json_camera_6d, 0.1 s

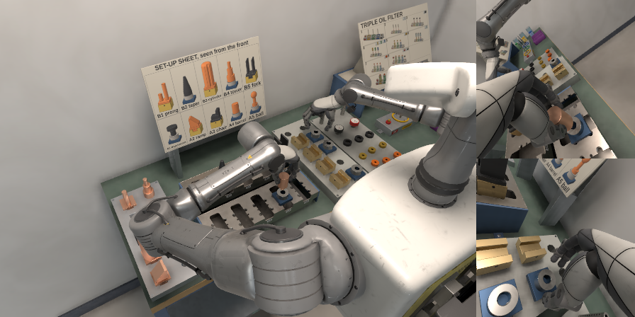R 318 -128 1376, 0 70 71, -94 -24 24, 55, tips 13 15 134, 26 87 135, 7 87 135, -11 44 72. L 147 63 1105, 0 71 70, -86 35 -36, 25, tips 15 -29 134, 26 -70 135, 6 -71 135, -11 -47 60. Base. Camera 975, 0 -70 -71
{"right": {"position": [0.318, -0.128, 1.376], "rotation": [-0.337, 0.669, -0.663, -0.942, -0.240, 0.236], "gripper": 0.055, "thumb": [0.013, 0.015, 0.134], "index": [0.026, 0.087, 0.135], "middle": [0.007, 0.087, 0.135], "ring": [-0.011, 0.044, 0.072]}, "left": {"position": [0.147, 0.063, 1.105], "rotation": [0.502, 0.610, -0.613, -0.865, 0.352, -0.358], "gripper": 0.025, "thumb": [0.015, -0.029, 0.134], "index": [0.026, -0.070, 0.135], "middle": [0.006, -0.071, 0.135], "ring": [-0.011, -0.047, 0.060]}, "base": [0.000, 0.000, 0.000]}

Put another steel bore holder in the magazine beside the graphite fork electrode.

{"right": {"position": [0.317, -0.123, 1.382], "rotation": [-0.337, 0.674, -0.657, -0.941, -0.240, 0.237], "gripper": 0.056, "thumb": [0.013, 0.015, 0.134], "index": [0.025, 0.087, 0.135], "middle": [0.007, 0.087, 0.135], "ring": [-0.011, 0.044, 0.072]}, "left": {"position": [0.150, 0.069, 1.114], "rotation": [0.502, 0.616, -0.607, -0.865, 0.357, -0.354], "gripper": 0.010, "thumb": [0.016, -0.058, 0.123], "index": [0.023, -0.056, 0.130], "middle": [0.006, -0.056, 0.129], "ring": [-0.011, -0.047, 0.060]}, "base": [0.000, 0.000, 0.000]}
